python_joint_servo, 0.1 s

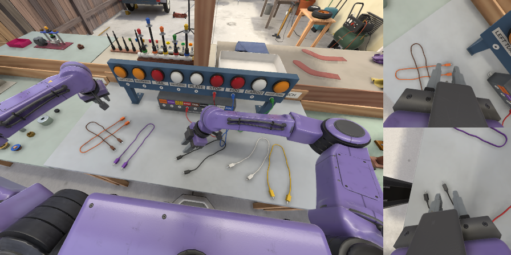R joints 87 29 84 113 -63 -67 -12, 365 66 97, -17 47 -87, 94 34 0, 29. L joints 142 84 41 111 -83 -94 95, 516 485 192, 39 32 -87, 64 -77 0, 30. Torso joints 740. Base. Head 7 56. Camera 121 9 623, 55 7 -83, 12 -99 0
right.servo_j([1.515, 0.503, 1.459, 1.967, -1.092, -1.168, -0.211])
right.gripper.move(0.029)
left.servo_j([2.478, 1.458, 0.723, 1.930, -1.455, -1.640, 1.663])
left.gripper.move(0.030)
torso.move(0.740)
base.move(0.000, 0.000, 0.000)
head.move(0.123, 0.979)

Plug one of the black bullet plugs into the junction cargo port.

right.servo_j([1.451, 0.407, 1.466, 1.852, -1.004, -1.251, -0.450])
left.servo_j([2.477, 1.459, 0.722, 1.930, -1.457, -1.637, 1.662])
